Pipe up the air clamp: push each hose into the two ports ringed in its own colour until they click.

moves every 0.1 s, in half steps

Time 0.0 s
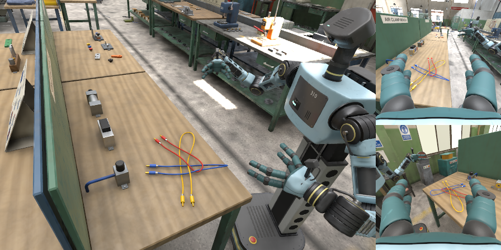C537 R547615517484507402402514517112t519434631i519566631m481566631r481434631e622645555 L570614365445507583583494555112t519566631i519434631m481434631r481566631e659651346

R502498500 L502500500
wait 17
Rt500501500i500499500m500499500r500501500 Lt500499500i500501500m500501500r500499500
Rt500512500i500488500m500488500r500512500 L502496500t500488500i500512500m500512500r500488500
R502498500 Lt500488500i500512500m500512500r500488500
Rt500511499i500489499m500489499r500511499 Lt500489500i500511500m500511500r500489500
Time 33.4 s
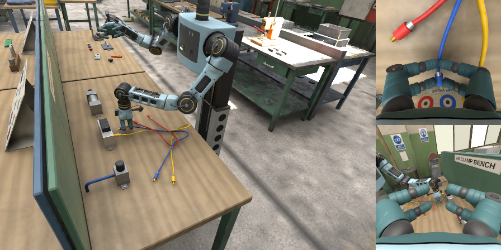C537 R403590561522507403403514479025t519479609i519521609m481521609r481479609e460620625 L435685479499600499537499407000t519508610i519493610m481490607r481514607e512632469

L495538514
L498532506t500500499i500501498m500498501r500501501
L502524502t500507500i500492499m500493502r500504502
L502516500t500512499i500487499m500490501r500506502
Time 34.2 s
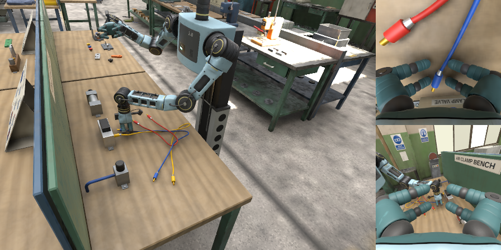C537 R403590561522507403403514479025t519479609i519521609m481521609r481479609e460620625 L434691481499600499537500407027t519523609i519480609m481479609r481520609e510631471

hold
L504498500t500498500
hold
Lt500497500
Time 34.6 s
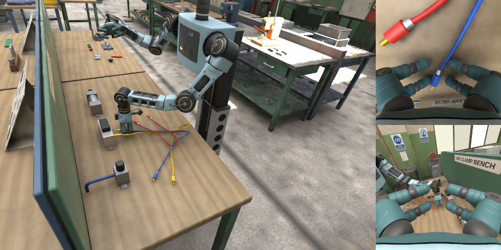C537 R403590561522507403403514479025t519479609i519521609m481521609r481479609e460620625 L434691481499600499537500407026t519522609i519479609m481479609r481520609e511631471

hold
hold
L504500500502512498500
L504502502502524498500t500495500i500505500m500505500r500495500
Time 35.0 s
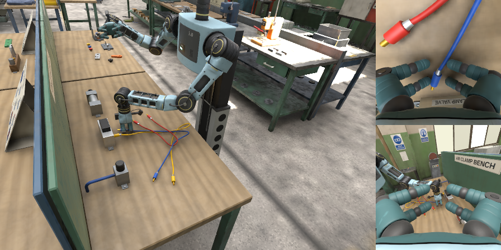C537 R403590561522507403403514479025t519479609i519521609m481521609r481479609e460620625 L434691481500600500534500406025t519520609i519479609m481479609r481520609e511631471

L506504502502534498500
L506506502500538500500t500495500i500505500m500505500
L506506500500528500500t500495500i500505500m500505500r500495500
Lt500495500i500505500m500505500
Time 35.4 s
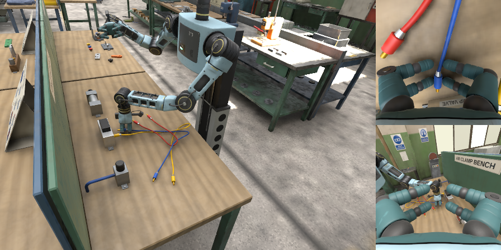C537 R404590561522507403403514479025t519479609i519521609m481521609r481479609e460620625 L435692481500600500517500401012t519514609i519486609m481485608r481514608e510631469

L504504500t500496501i500504501m500499501r500496501
Lt500496501i500504501r500501501
Lt500495500i500505500
Lt500495500i500505500
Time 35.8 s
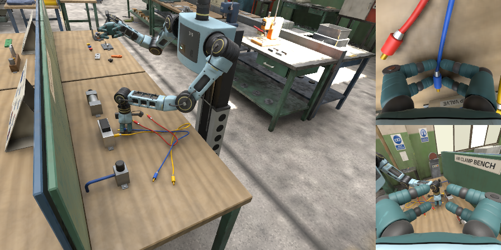C537 R404590561522507403403514479025t519479609i519521609m481521609r481479609e459620625 L435691481500600500515500401003t519510609i519490609m481484609r481514609e510631469

Lt500499500i500505500
L504504500t500498498i500503497m500504498r500496498
L504498500t500494495i500509493m500509494r500490494
L504488498t500491493i500513489m500514490r500486490
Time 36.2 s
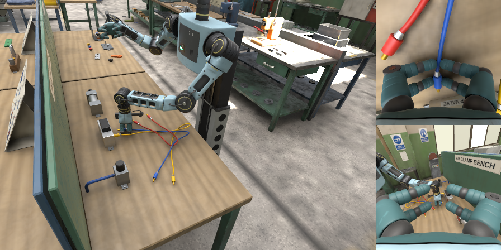C537 R403590561522507403403514479025t519479609i519521609m481521609r481479609e459620625 L435692481501600500515500401003t519510609i519491609m481486608r481512608e510631469

L504474496500490500500t500490493i500514489r500487490
L504466496500480500500
L506464492500470500500r500488491
L506468488500466500500
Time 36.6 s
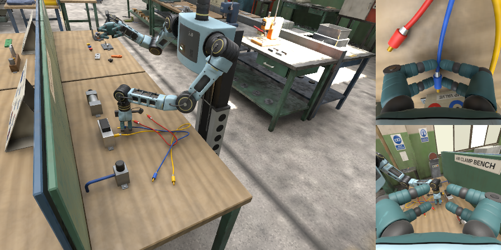C537 R404590561522507403403514479025t519479609i519521609m481521609r481479609e460620625 L435687480500600500526500403002t519509609i519491609m481487608r481512608e511631469

L507470484500462500500
L509474480500464500500e506506506
L511480478500470500500
L509486480500478500500
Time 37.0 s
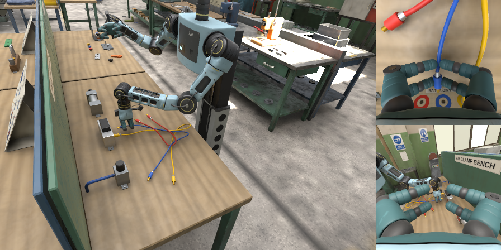C537 R403590561522507403403514479025t519479609i519521609m481521609r481479609e459620625 L436683477500600501543500410002t519509609i519491609m481487608r481512608e512632469

L507490486
hold
hold
L504500500498498500500
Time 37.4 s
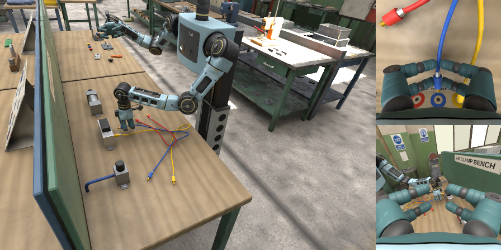C537 R403590561522507403403514479025t519479609i519521609m481521609r481479609e459620625 L436682476500600501547500411002t519509609i519491609m481487608r481512608e513632469

hold
hold
L502498500
L498498496502502500500t500487489i500518483m500517485r500483485
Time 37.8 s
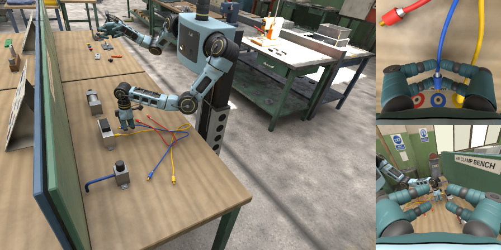C537 R403590561522507403403514479025t519479609i519521609m481521609r481479609e459620625 L436682476500600500547500412002t519509609i519491609m481487608r481511608e513632469

L488494488502506498500t500486488i500520481m500519484r500481483
L479494483504508498500m500519483
L473494481502506498500i500520481
L475498483
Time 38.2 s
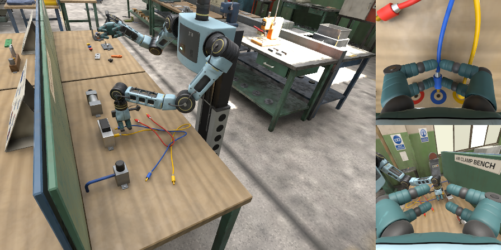C537 R403590561522507403403514479025t519479609i519521609m481521609r481479609e459620625 L433682474502600501544500410001t519509609i519491608m481488607r481511608e509630468

L481498487
L486498489
L490502492
L490502492
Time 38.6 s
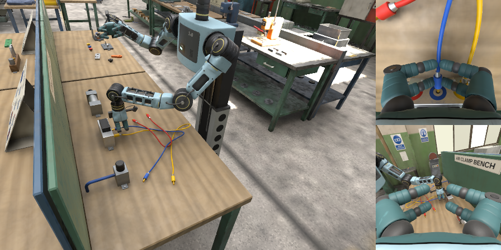C537 R404590561522507403403514479025t519479609i519521609m481521609r481479609e459620625 L430682472502600501544500410001t519509609i519491608m481488607r481511608e506628468

L488500492
L484498491
L477496487
L473498483
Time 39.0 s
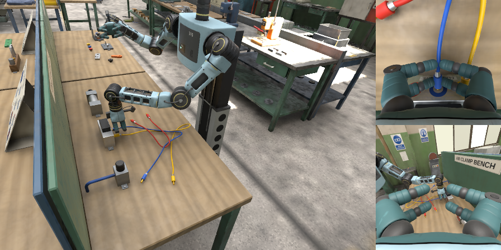C537 R404589561522507403403514479025t519479609i519521609m481521609r481479609e459620625 L428682471502600501544500410001t519509609i519491608m481488607r481511608e504626468

L469498481
L471498481
L475498485r500481482
hold
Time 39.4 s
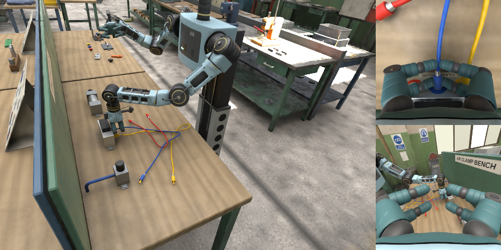C537 R405589562522507403403514479025t519479609i519521609m481521609r481479609e459620625 L426682470502600501544500410001t519509609i519491608m481488607r481511608e500623468

hold
L486496489
L496496494
L504496498
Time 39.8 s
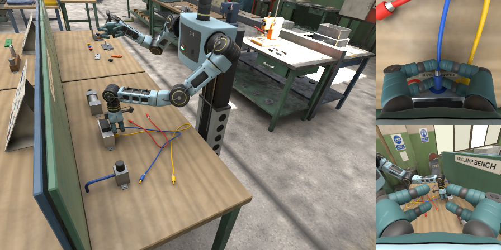C537 R404589562522507403403514479025t519479609i519521609m481521609r481479609e459620625 L426682470501600500544500410001t519509609i519491608m481488607r481511608e501623468

L508496502
L508496502
L508496502
hold
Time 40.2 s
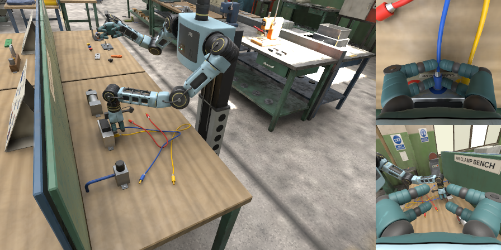C537 R403590561522507403403514479025t519479609i519521609m481521609r481479609e459620625 L426682470501600501544500410001t519509609i519491608m481488607r481511608e503625468

hold
hold
L504498500m500518484r500481483
L502498498t500492492i500513487m500513489r500486488
Lt500503498i500500497m500502498r500499497
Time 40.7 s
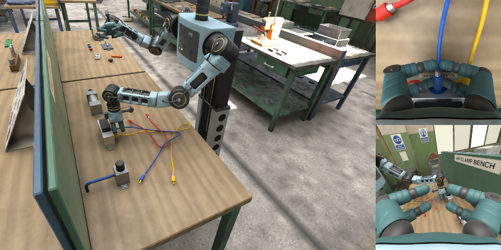C537 R403590561522507403403514479025t519479609i519521609m481521609r481479609e460620625 L426682470502600501544500410002t519509608i519491608m481487607r481511608e502625468

Lt500511500i500489500m500493501r500508501
L502496500t500511501i500487501m500492502r500509501
L504494500m500492502r500509502
L504484500i500495501m500496501r500504501
